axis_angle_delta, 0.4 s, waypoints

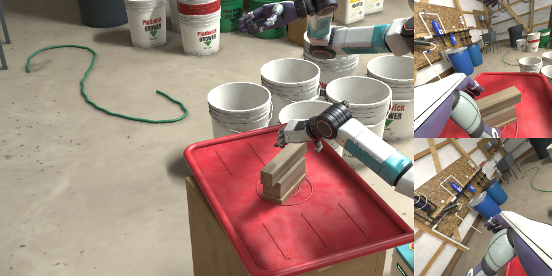R 600 -267 1076, 87 45 -19, 42 -89 -20, 93, tips 15 -10 122, 21 103 119, 4 105 123, -13 105 119, -28 101 98. L 543 -9 799, -21 -37 -90, -70 71 -13, 78, tips 15 1 122, 21 -92 122, 4 -93 123, -12 -93 120, -28 -102 98. Camera 1095 1357 1716, -17 -84 -52, -97 23 -5

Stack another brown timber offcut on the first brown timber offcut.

right position: 0.0 -0.2 0.0; rotation: 0.00 0.24 -0.97 0.2
left position: -3.7 6.9 1.0; rotation: -0.03 0.10 0.99 3.2; gripper: 7.6; thumb: 0.0 -0.3 0.0; index: 0.0 -0.1 0.0; middle: 0.0 0.0 0.0; ring: 0.0 -0.1 0.0; little: 0.0 0.0 0.0
